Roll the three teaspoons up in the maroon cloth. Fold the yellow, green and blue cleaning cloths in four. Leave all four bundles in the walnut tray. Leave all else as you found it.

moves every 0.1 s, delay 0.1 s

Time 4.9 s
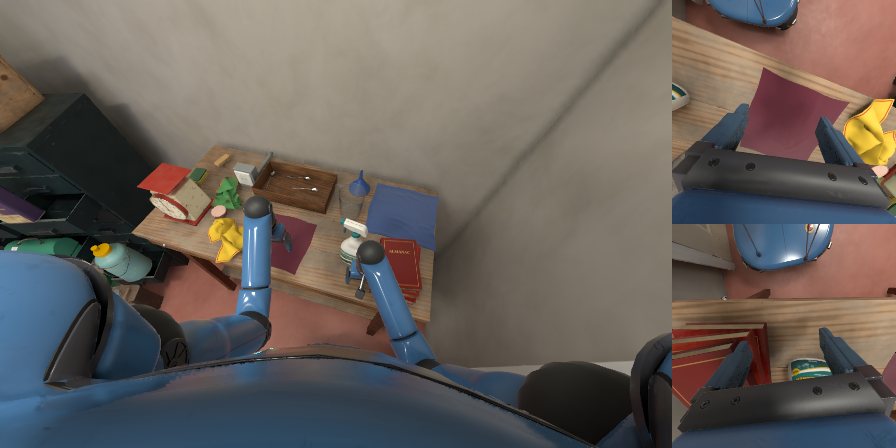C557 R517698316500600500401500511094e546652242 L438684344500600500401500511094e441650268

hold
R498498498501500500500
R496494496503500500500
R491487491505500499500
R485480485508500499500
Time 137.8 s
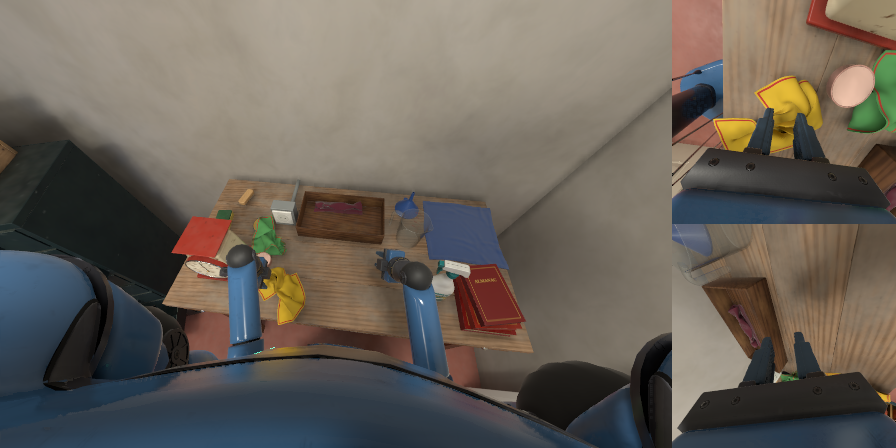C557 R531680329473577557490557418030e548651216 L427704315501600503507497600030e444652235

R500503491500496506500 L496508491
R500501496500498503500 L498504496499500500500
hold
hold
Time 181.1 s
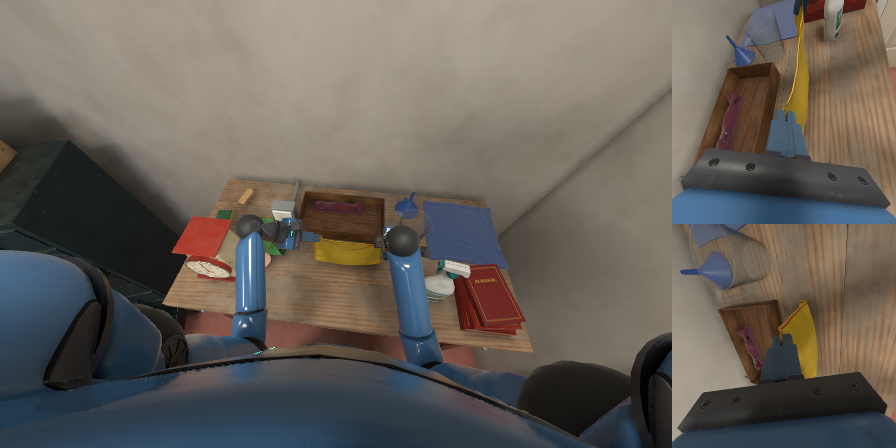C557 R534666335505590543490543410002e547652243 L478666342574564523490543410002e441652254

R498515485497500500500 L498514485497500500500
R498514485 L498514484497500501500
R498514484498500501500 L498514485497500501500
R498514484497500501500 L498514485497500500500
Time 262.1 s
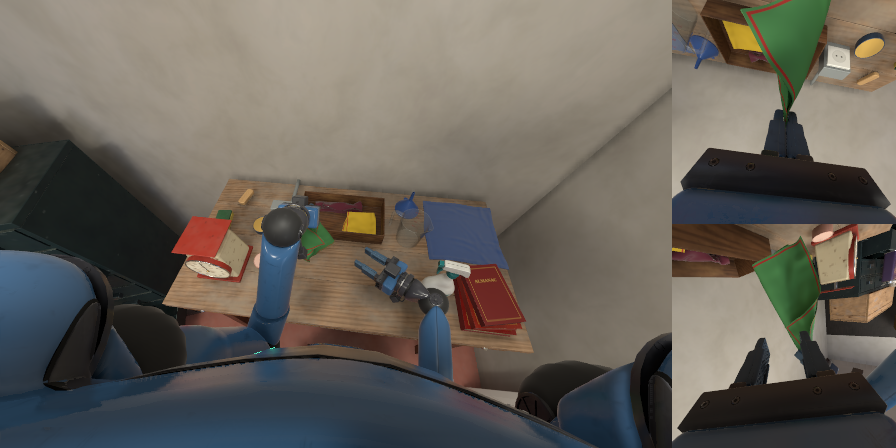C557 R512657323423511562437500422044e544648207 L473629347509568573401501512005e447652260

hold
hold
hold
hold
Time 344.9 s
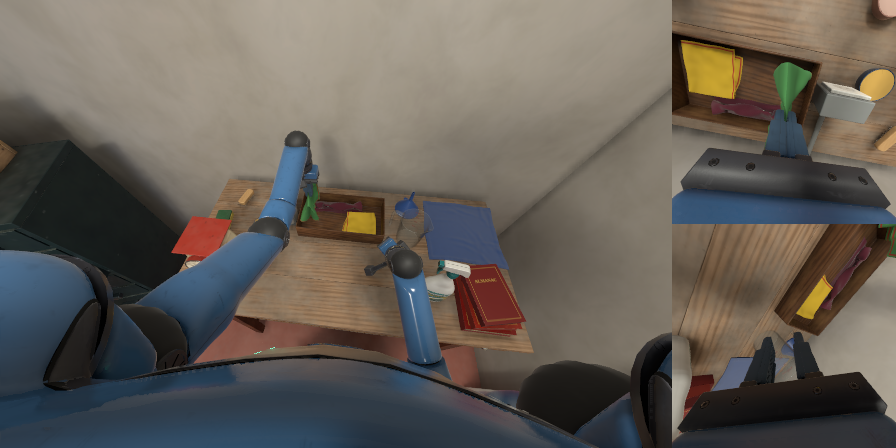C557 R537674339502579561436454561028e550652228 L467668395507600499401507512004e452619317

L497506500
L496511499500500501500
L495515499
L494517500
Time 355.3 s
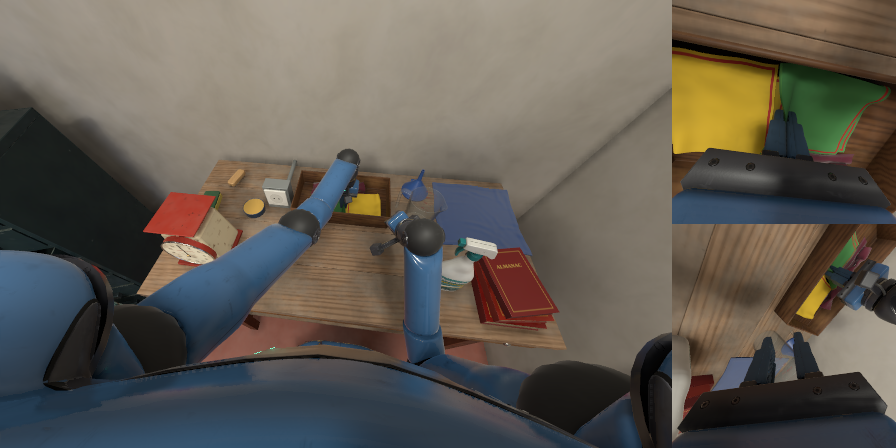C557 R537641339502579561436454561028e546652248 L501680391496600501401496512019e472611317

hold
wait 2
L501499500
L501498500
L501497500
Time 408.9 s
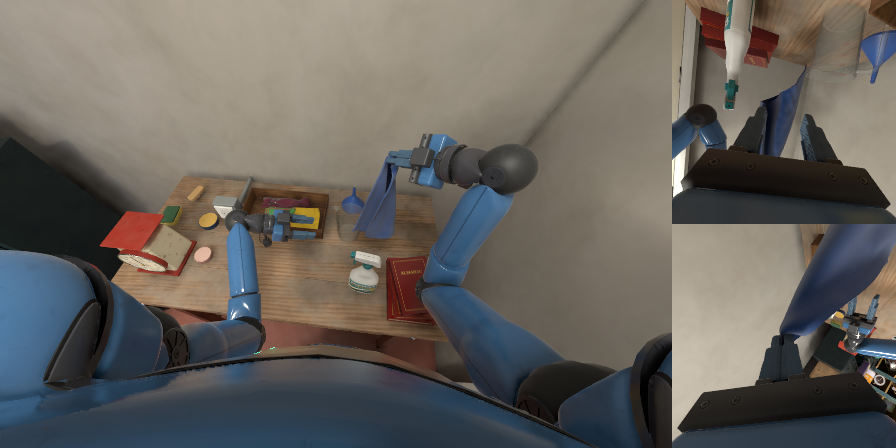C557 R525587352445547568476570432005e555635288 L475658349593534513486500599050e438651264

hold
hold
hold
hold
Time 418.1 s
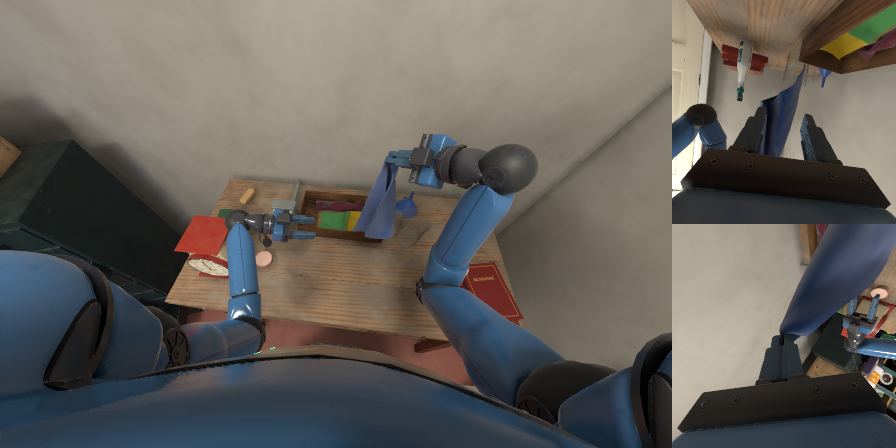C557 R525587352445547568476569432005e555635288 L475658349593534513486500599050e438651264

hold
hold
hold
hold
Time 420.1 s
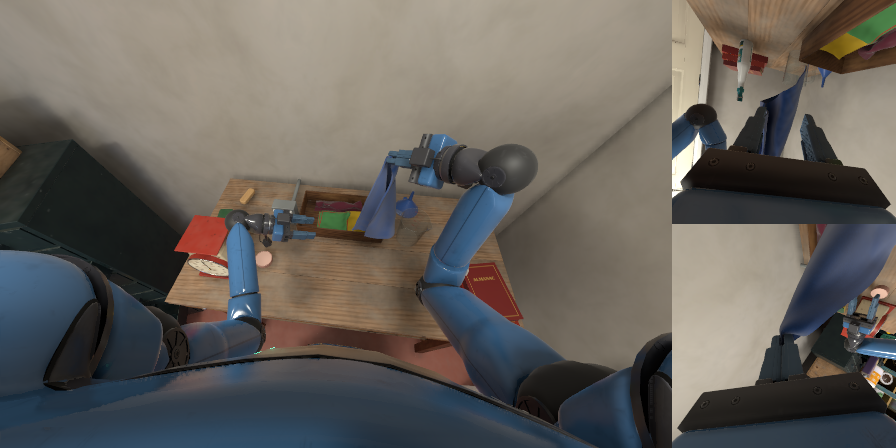C557 R525587352445547568476569432005e555635288 L475658349593534513486500599050e438651264

hold
hold
hold
hold
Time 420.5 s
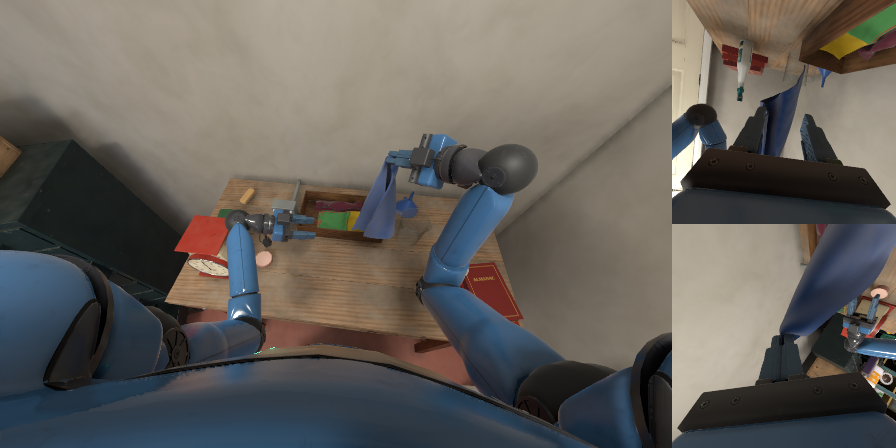C557 R525587352445547568476569432005e555635288 L475658349593534513486500599050e438651264

hold
hold
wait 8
L503498498500499499500
L508496495500497498500
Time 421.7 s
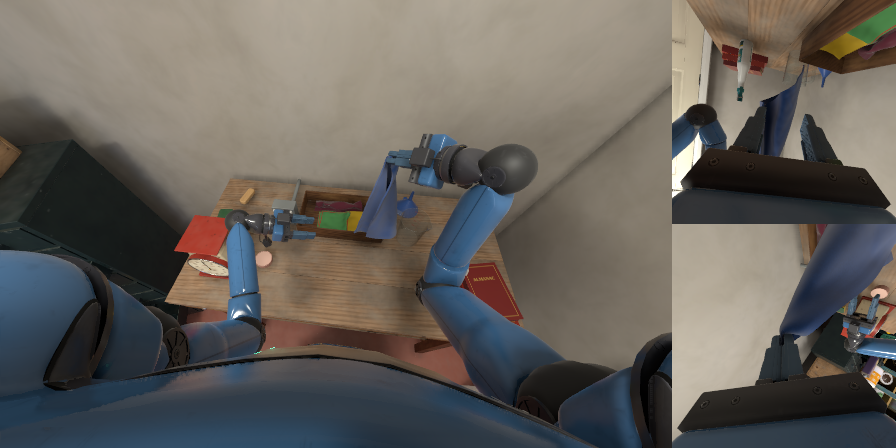C557 R525587352445547568476569432005e555635288 L475658349593534513486500599050e438651264

L515494491501494496500
L521491487502492494500
L524490486502492493500
L525491487502492493500
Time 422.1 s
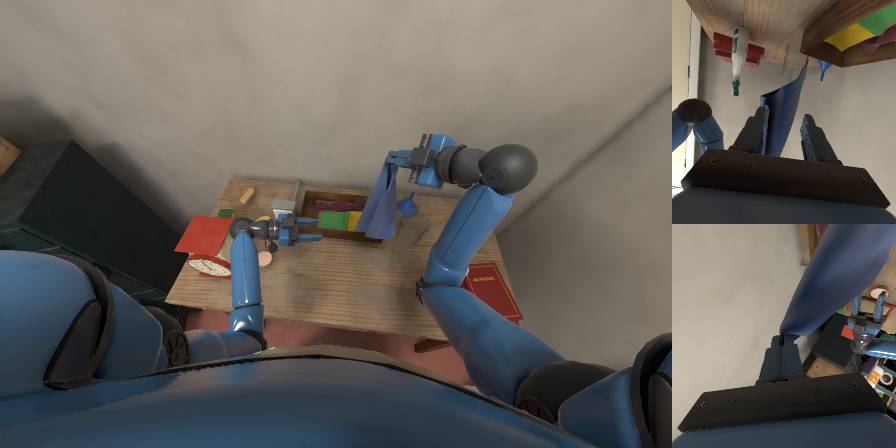C557 R525587352445547568476569432005e555635288 L482655344594527522477500597050e441653252

L526492490501492494500
L526494492501493495500
L527495494502494495500
L527496496502494496500
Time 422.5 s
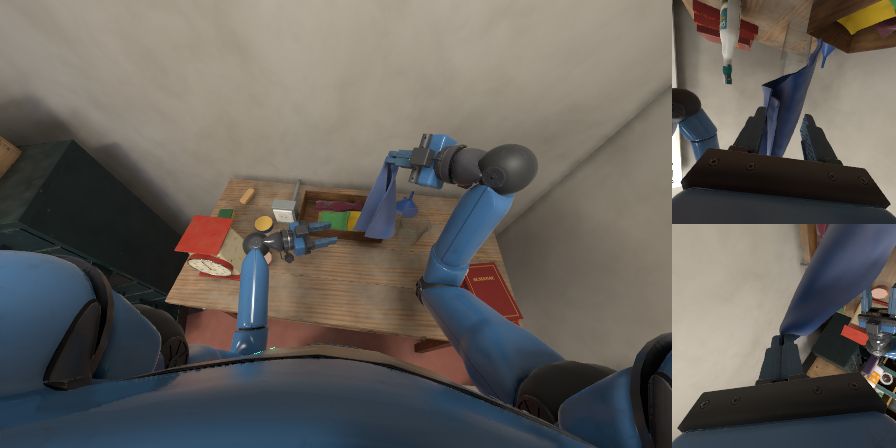C557 R525587352445547568476570432005e555635288 L493652341593519532467500594050e442653243

L520497497501496497500
L511498497500497498500
L505498499
hold
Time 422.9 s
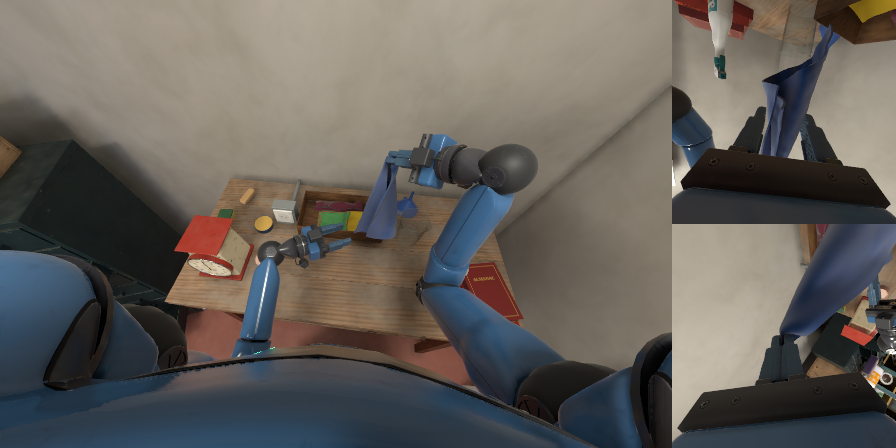C557 R525587352445547568476569432005e555635288 L502650339591514539460500592050e440652237

hold
hold
hold
hold
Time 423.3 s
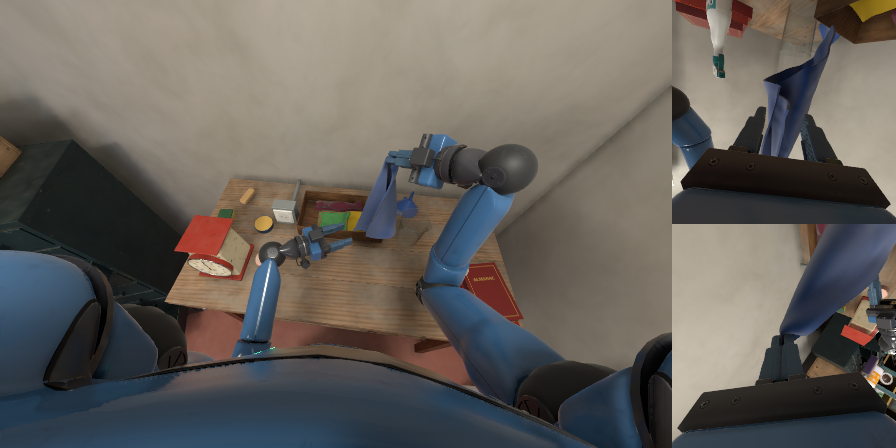C557 R525587352445547568476569432005e555635288 L502650339591514539460500592050e440652237

hold
hold
hold
hold
L500500500
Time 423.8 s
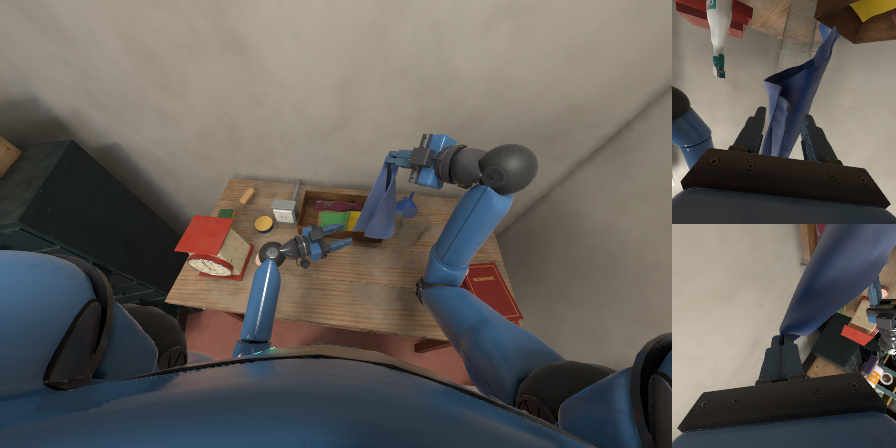C557 R525587352445547568476569432005e555635288 L502650339591514539460500592050e440652237

hold
hold
hold
hold
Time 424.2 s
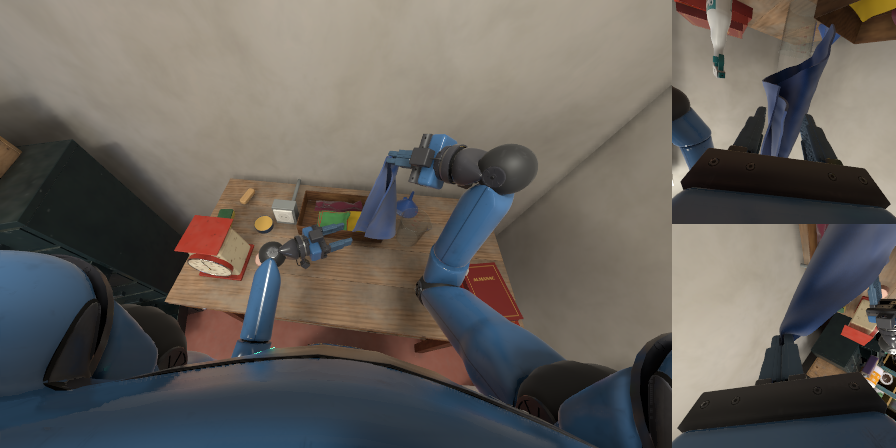C557 R525587352445547568476569432005e555635288 L502650339591514539460500592050e440652237

hold
hold
hold
hold
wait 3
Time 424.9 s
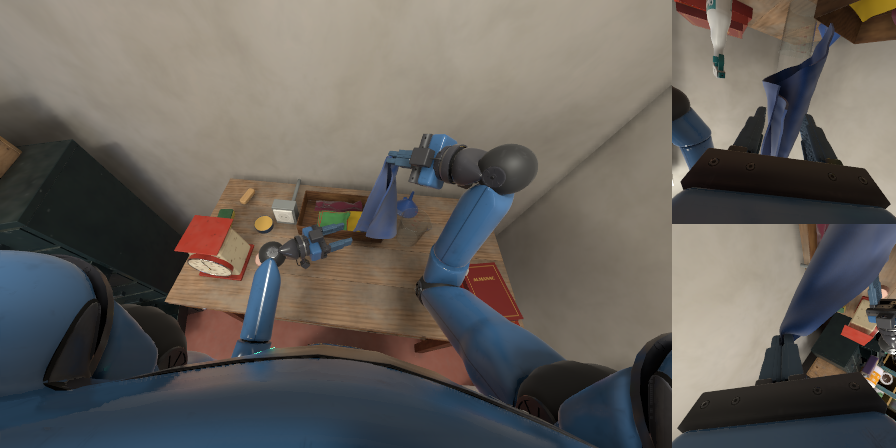C557 R525587352445547568476569432005e555635288 L502650339591514539460500592050e440652237

hold
hold
hold
hold
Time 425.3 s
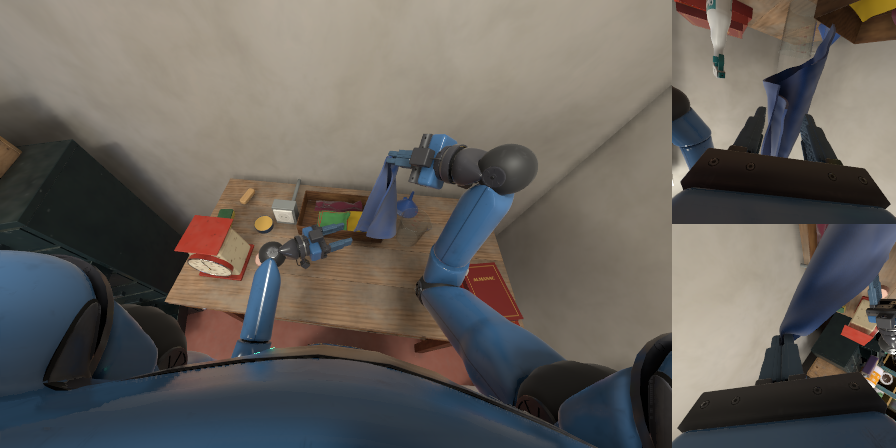C557 R525587352445547568476569432005e555635288 L502650339591514539460500592050e440652237

hold
hold
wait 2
L503500501
L506499503
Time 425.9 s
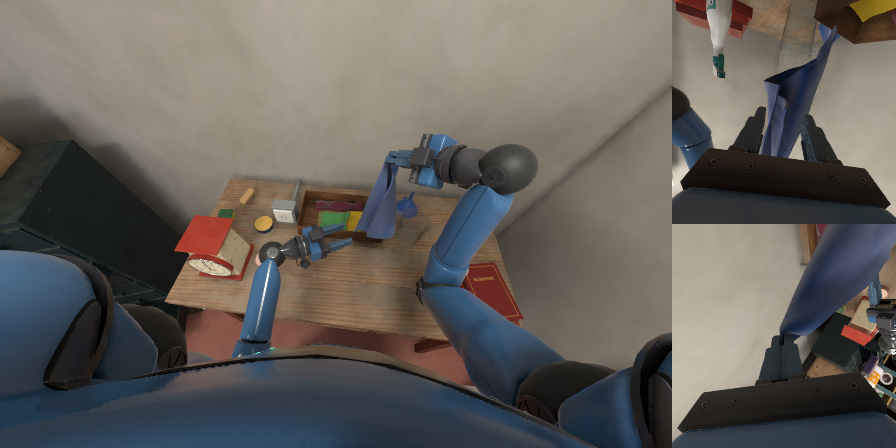C557 R525587352445547568476569432005e555635288 L502650339591514539460500592050e440652237

L512499505501500500500
L516499507
L518499508
L518499508500501500500
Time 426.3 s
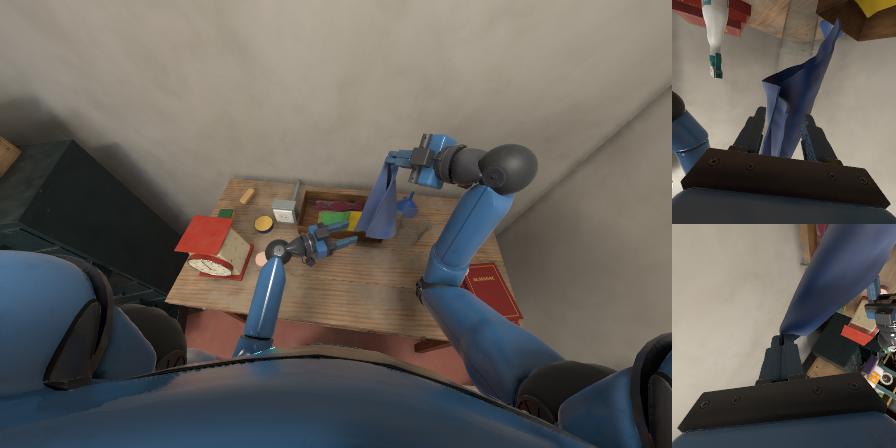C557 R525587352445547568476569432005e555635288 L507650341591514539460500592050e440652240

L513498506
L507499503
L503499501
hold
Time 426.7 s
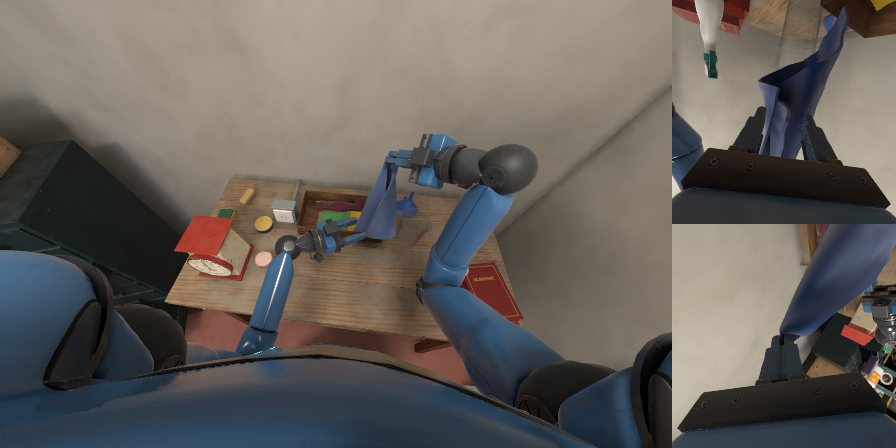C557 R525587352445547568476569432005e555635288 L513650344591514539461500592050e441653244

hold
hold
hold
L500500500500500500494
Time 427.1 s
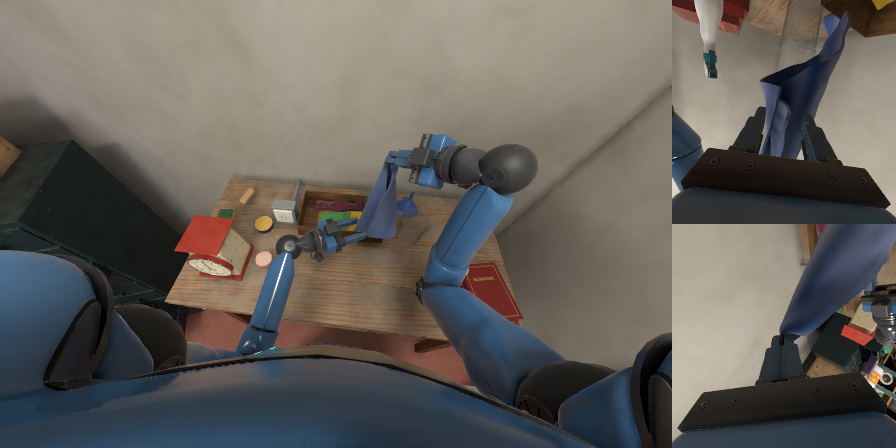C557 R525587352445547568476569432005e555635288 L513650344591514539461500592050e441653245

hold
hold
hold
hold
L500500499500500500494
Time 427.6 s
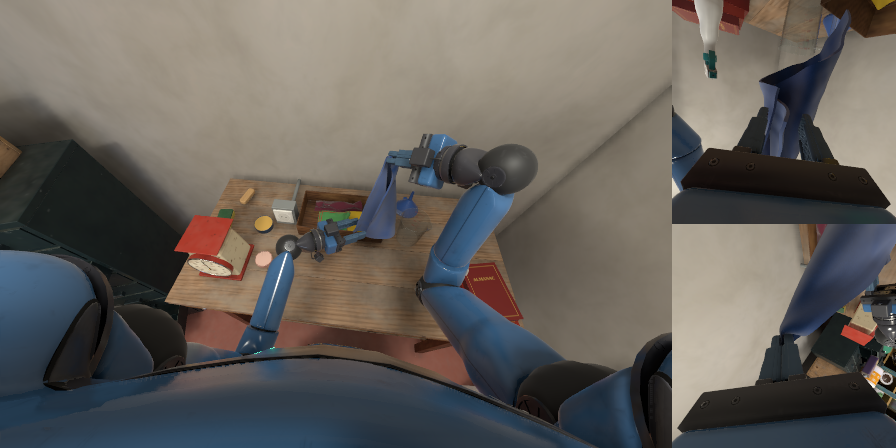C557 R525587352445547568476569432005e555635288 L513650344591514539461500592044e441653245

hold
L500499500500500500494
hold
L500500500500500500494
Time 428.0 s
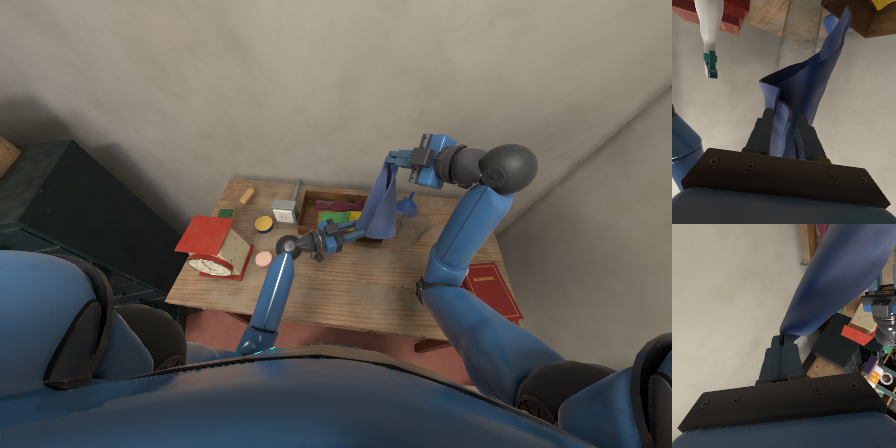C557 R525587352445547568476569432005e555635288 L513650344591514539461500592032e441653245

hold
L500500500500500500494
hold
L500499500500500500494
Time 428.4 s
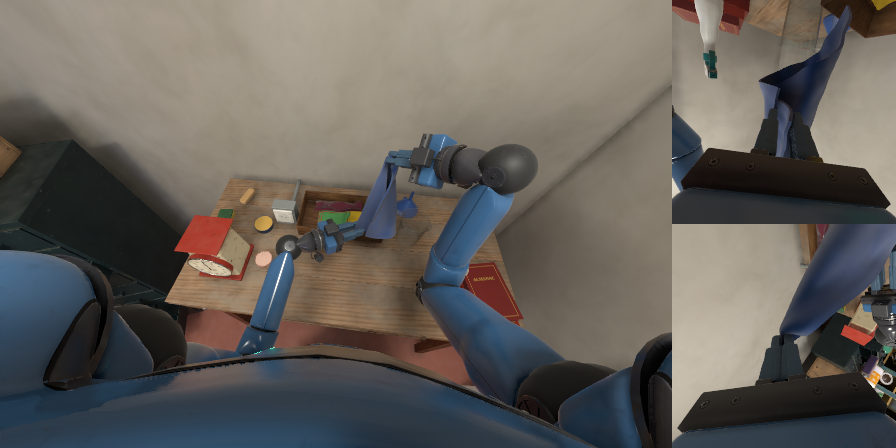C557 R525587352445547568476569432005e555635288 L513650344591514539461500592020e441653245

hold
L500500499500500500495
L500500499
L500499500500500500497
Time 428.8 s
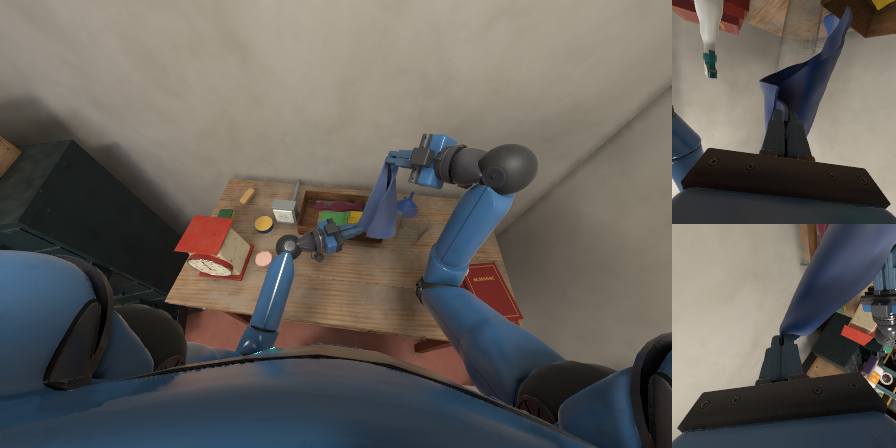C557 R525587352445547568476569432005e555635288 L513650344591514539461500592008e441653244

hold
hold
hold
L500500499500500500497
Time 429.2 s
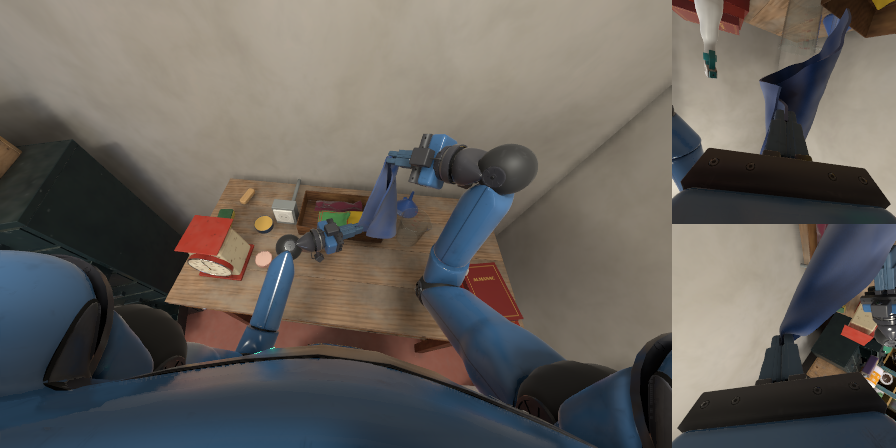C557 R525587352445547568476569432005e555635288 L513650344591514539461500592003e441653245

hold
hold
L500500500500500500504
hold
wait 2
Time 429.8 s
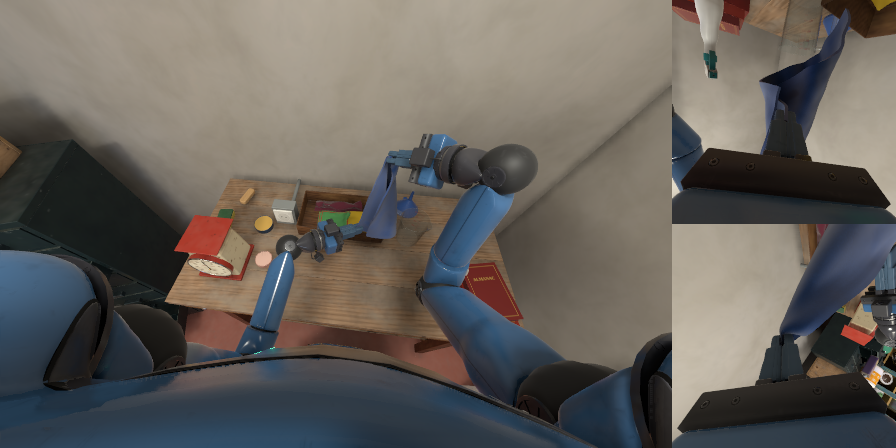C557 R525587352445547568476569432005e555635288 L513650344591514539461500592003e441653245

hold
hold
hold
hold
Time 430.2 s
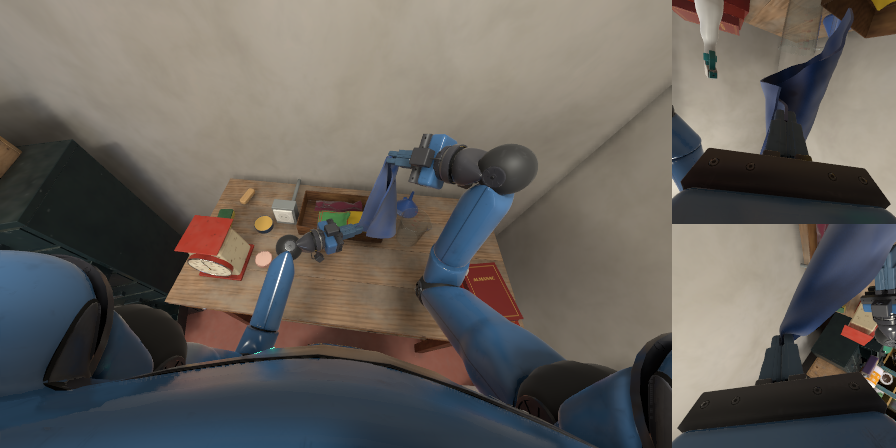C557 R525587352445547568476569432005e555635288 L513650344591514539461500592003e441653245

hold
R500500499 L497498500500500501500
R500501498 L492495500501500503500
R500503497500498499500 L486491500501500506500
R500505496 L482488500501500508500
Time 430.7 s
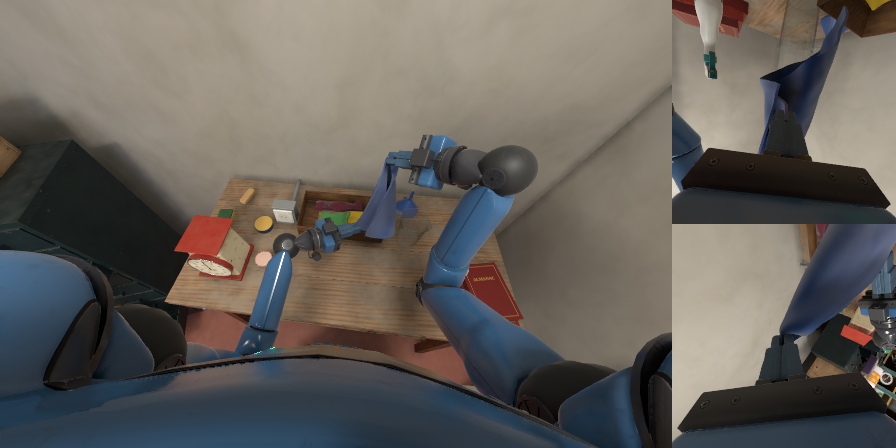C557 R525587351444547568476570432005e555635288 L511649344591517539461498592003e441653244

R500505496500498499500 L479487501501500510500
R501505496501498498500 L478487501500499510500
R501506496501498498500 L478487501500499510500
R500507495500498499500 L479488501501500510500
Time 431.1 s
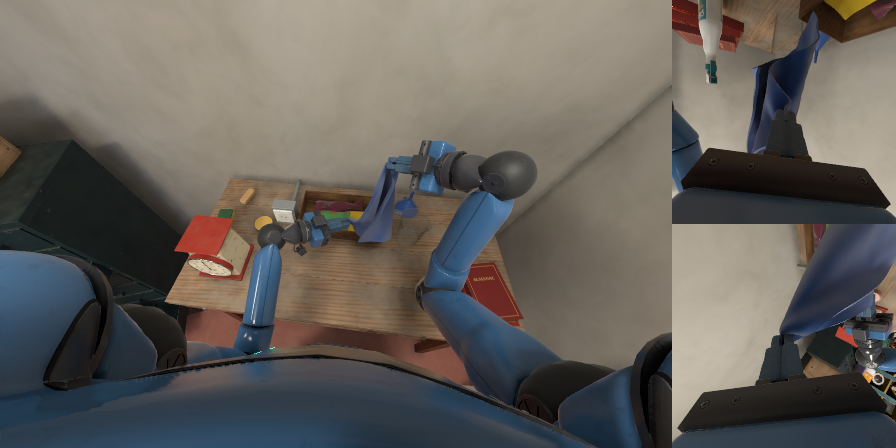C557 R526590349443548567480571432005e556637285 L500642344586531540461490592003e441653247

R499510494500497498500 L478489500502500511500
R499514494500496497500 L476491499503500512500
R498518493499496496500 L475493499504500513500
R498520491499496495500 L475494498504500514500
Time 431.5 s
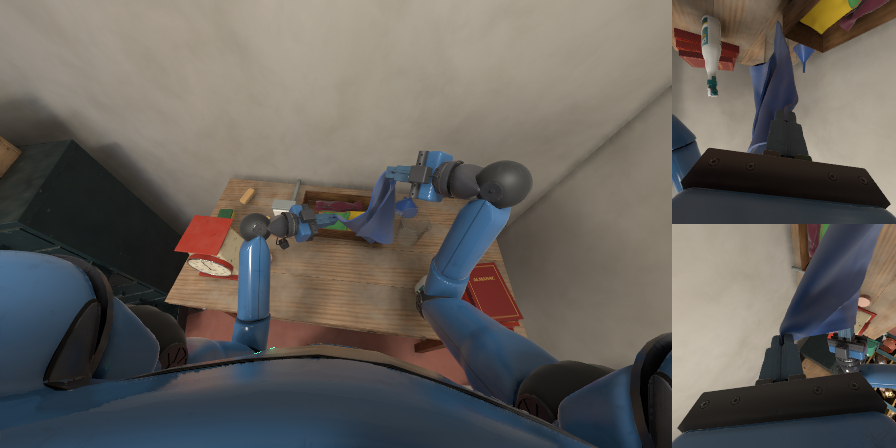C557 R525595347442550564486571431005e555640282 L491638344580543541463482591003e441653250

R498521491500495495500 L474494498504501514500
R497522491500495495500 L474494498505501514500
R498522491499496495500 L475495498505500513500
R498522491499496495500 L476496498504500513500
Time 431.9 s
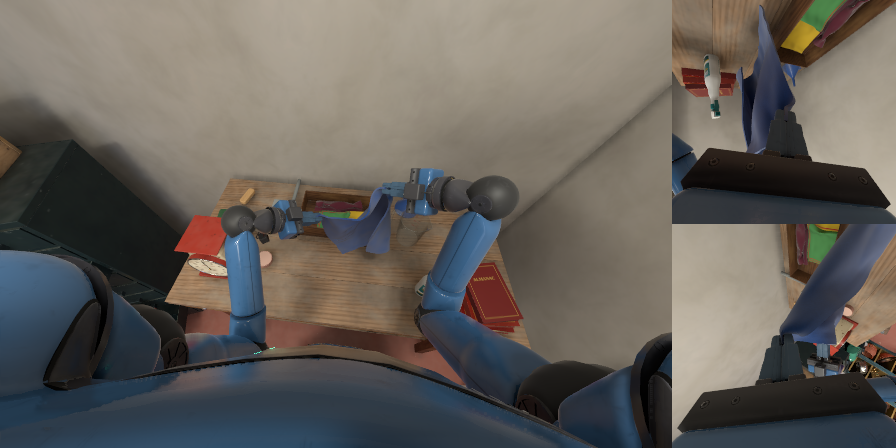C557 R524606343442556559497571430005e554645272 L478636343569557545470466589003e441652255

R498523490499496495500 L479498498505501512500
R498524490499496494500 L481500497505502511500
R498524489499497494500 L482502496505502510500
R498524489499497494500 L483502497505501510500
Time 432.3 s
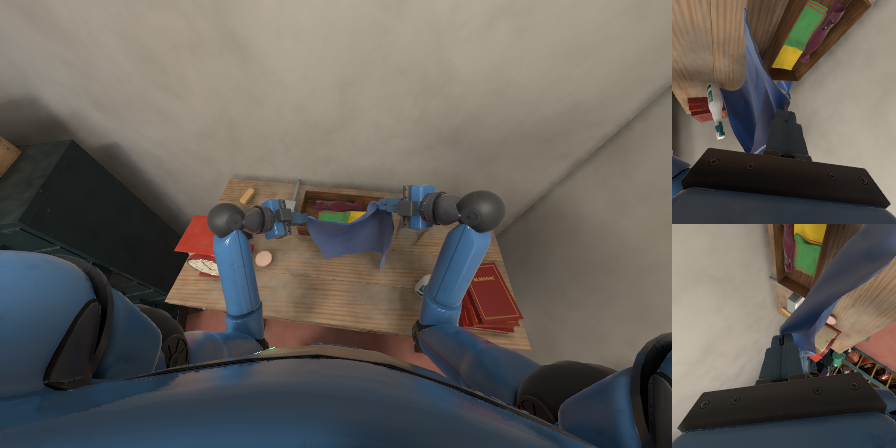C557 R523616339443561555506570429005e552647266 L470635342560564548477457587003e440652256

R498524489499497494500 L484503496505501510500
R499524489499497495500 L483502496506502509500
R499524489499497495500 L483502496505502509500
R498523490499497494500 L484502497505501509500
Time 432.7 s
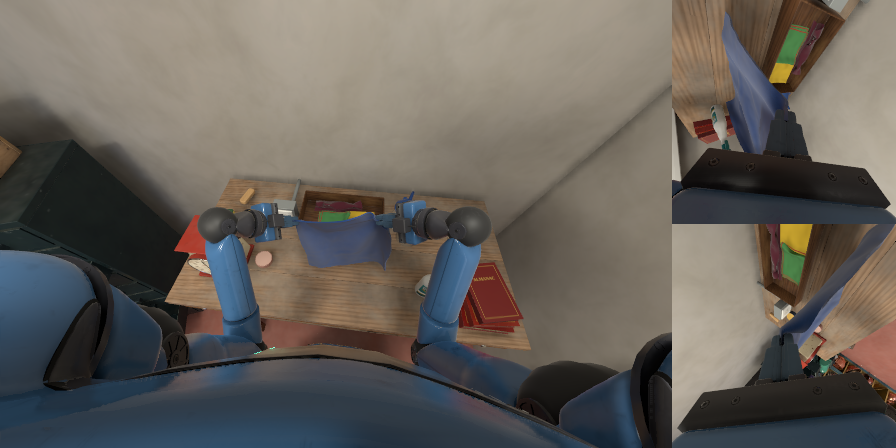C557 R523627334446566552515568429005e550650256 L462637341552568552486447584003e440652254

R498517493499497495500 L488502498504501507500
R500510495 L493501498502501505500
R501505498 L496501499
L499500500
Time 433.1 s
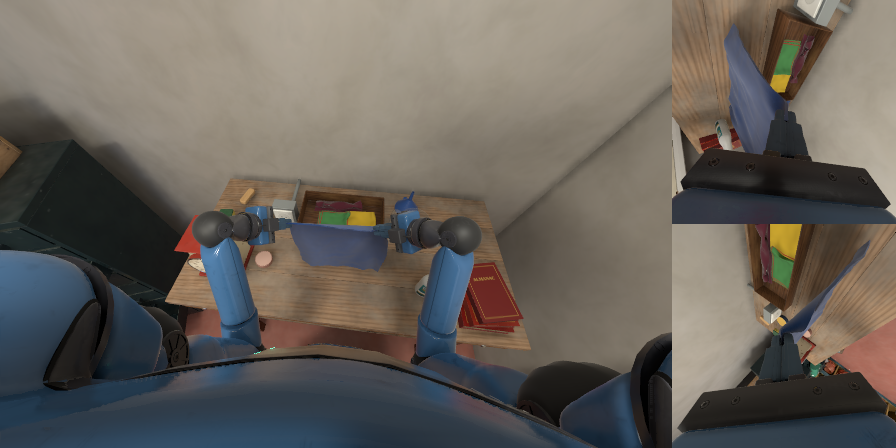C557 R522633332448569550521567428005e549652248 L457637340546571554493442581003e441653252

R501500500
hold
hold
hold
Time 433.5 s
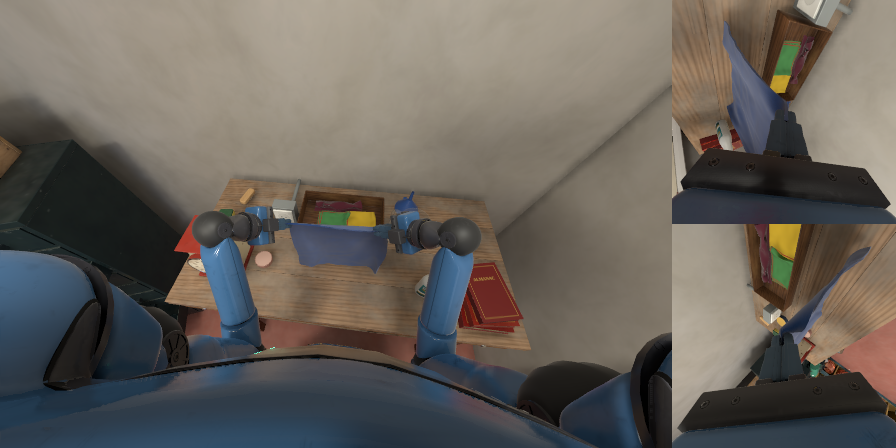C557 R522634331448569550521567428005e549652248 L457637340546571554493442581003e440653252

hold
hold
hold
hold
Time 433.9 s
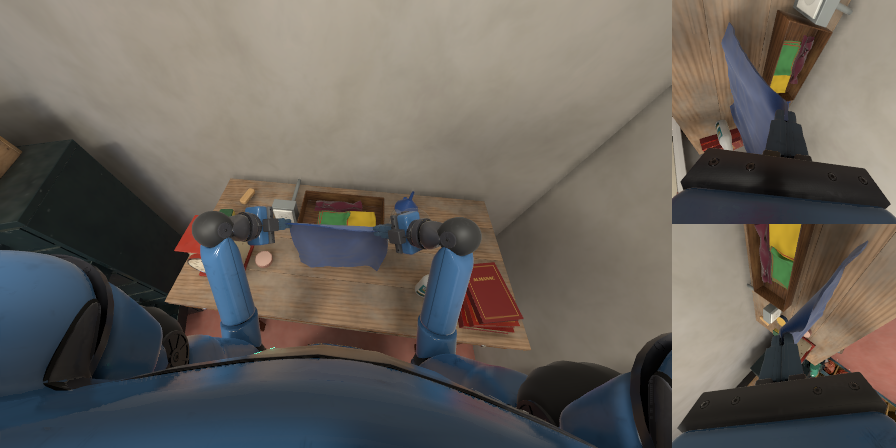C557 R522634331448569550520567428005e549652248 L457637340546571554493442581003e441653252

hold
hold
hold
hold
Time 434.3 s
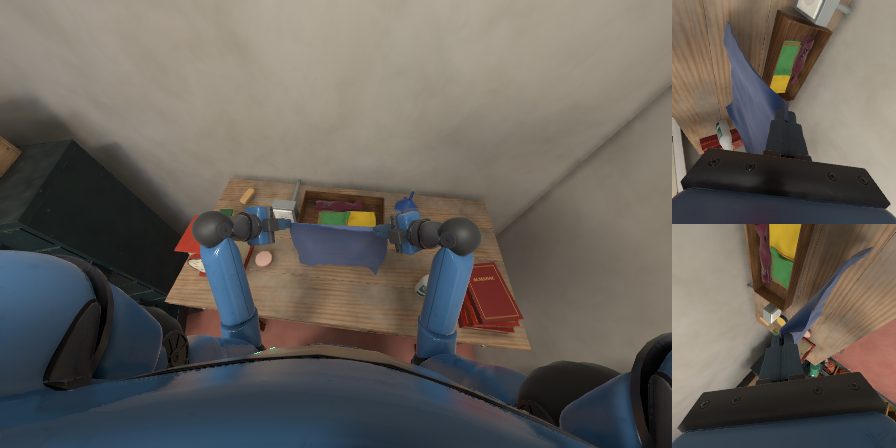C557 R522634331448569550520567428005e549652248 L457637340546571554493442581003e441653252

hold
hold
hold
hold
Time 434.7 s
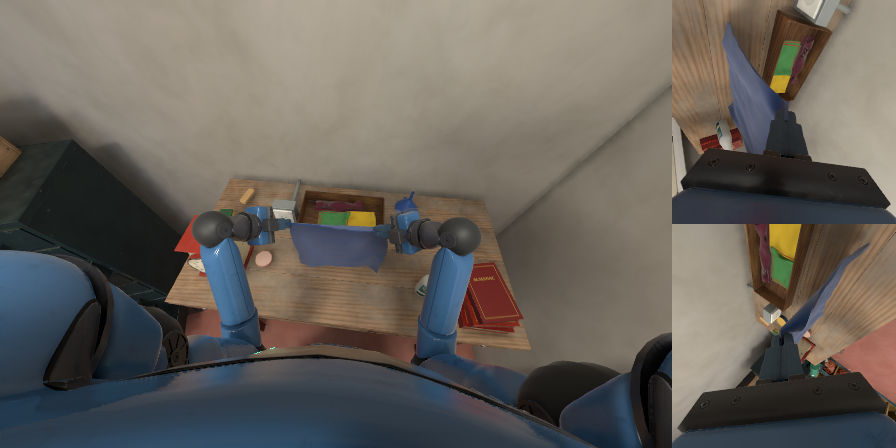C557 R522634331448569550520567428005e549652248 L457637340546571554493442581003e441653252

hold
hold
hold
hold
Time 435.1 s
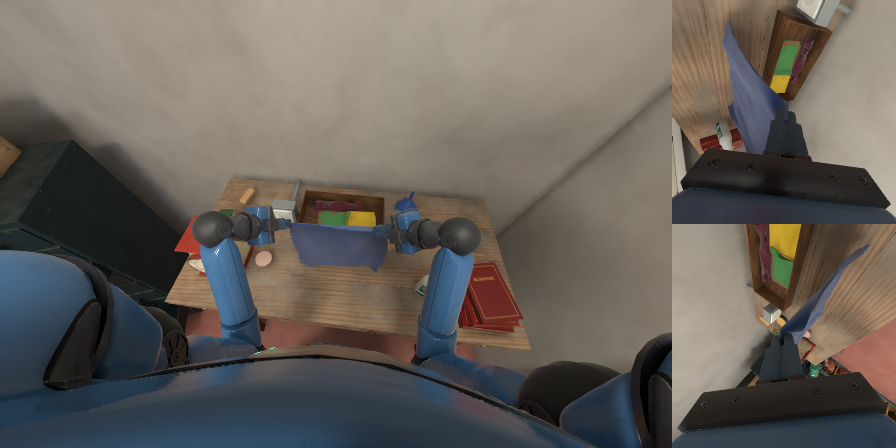C557 R522634331448569550520567428005e549652248 L457637340546571554493442581003e441653252

hold
hold
hold
hold
hold
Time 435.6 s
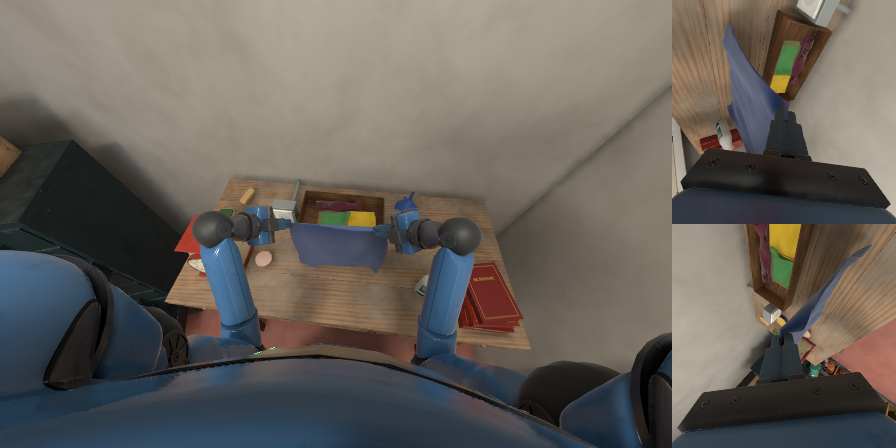C557 R522634331448569550520567428005e549652248 L457637340546571554493442581003e441653252

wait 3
R500500498500500500500 L499500498500500499500
R499502495500499501500 L499501495499502497500
R498504491499497503500 L499501491497504493500
R497506488499496504500 L498502487495505491500
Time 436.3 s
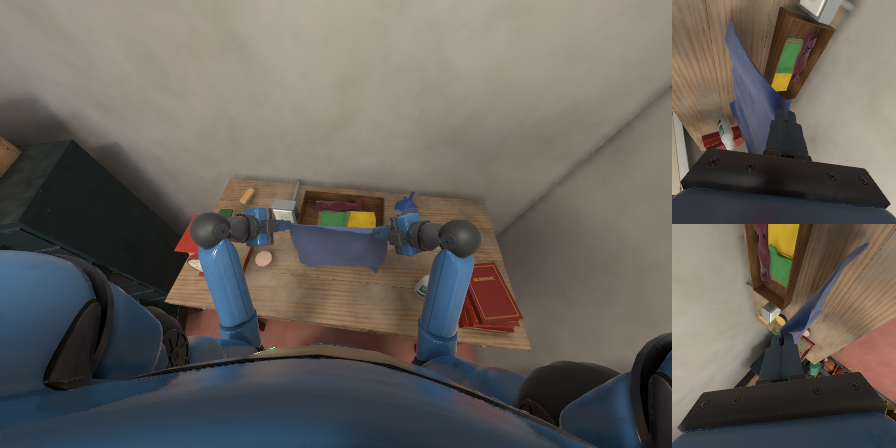C557 R522635329445568548520567428005e549652246 L457638337551569551493444583003e440653251

R496508487500496504500 L498504486495506491500
R497508489500497504500 L499505488496505492500
R498508494499497502500 L500505493496503495500
R499508500500498499500 L500506499
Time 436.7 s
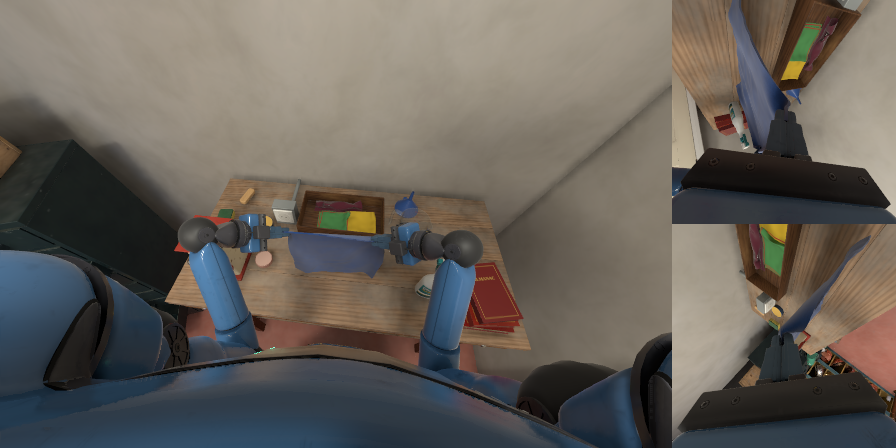C557 R520638325439565544521567429005e549653240 L457640333562566543492451587003e441653250

R501509507501499497500 L501507506500500502500
R502510511501500495500 L502509511500499505500
R502509512501500495500 L502509513501498506500
R502509513501500495500 L501509513501497506500
